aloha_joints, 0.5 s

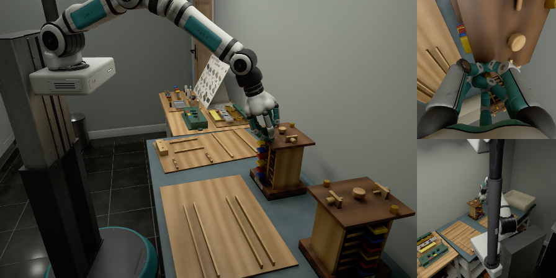R joints 18 59 66 4 32 26, 801 -237 236, 38 -9 -92, 61 -72 33, 16, tips 0 -14 145, 11 -7 146, -10 -13 117, -12 12 148, -16 -7 147. Torso joints 927. Base. Camera 620 -1114 647, -2 90 -44, 100 2 -1
[0.322, 1.022, 1.149, 0.069, 0.567, 0.454, 0.10, 0.000, -0.014, 0.145, 0.011, -0.007, 0.146, -0.010, -0.013, 0.117, -0.012, 0.012, 0.148, -0.016, -0.007, 0.147, 0.927, 0.000, 0.000, 0.000]

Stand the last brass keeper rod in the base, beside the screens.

[0.322, 1.024, 1.147, 0.069, 0.566, 0.454, 0.00, 0.000, -0.016, 0.147, 0.004, 0.003, 0.144, -0.010, -0.014, 0.117, 0.005, 0.001, 0.141, -0.016, -0.005, 0.147, 0.927, 0.000, 0.000, 0.000]
